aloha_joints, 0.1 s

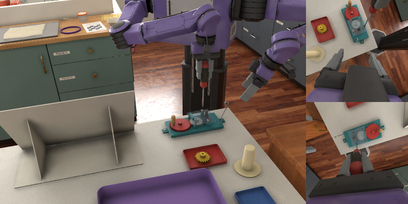R joints 77 -6 104 95 -52 -135 -63, 339 134 205, 1 -1 -100, 51 -86 1, 30. L joints 103 104 71 134 -48 -84 -33, 345 290 167, 6 -49 -87, -99 -12 1, 80. Torso joints 771. Base. Camera 1338 429 730, -76 -39 -52, -43 90 -6
[1.798, 1.817, 1.236, 2.332, -0.838, -1.462, -0.580, 0.85, 1.341, -0.097, 1.810, 1.659, -0.914, -2.356, -1.101, 0.32, 0.771, 0.000, 0.000, 0.000]

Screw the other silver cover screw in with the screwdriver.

[1.798, 1.817, 1.234, 2.332, -0.841, -1.459, -0.581, 0.85, 1.303, -0.100, 1.829, 1.667, -0.924, -2.398, -1.374, 0.21, 0.772, 0.000, 0.000, 0.000]
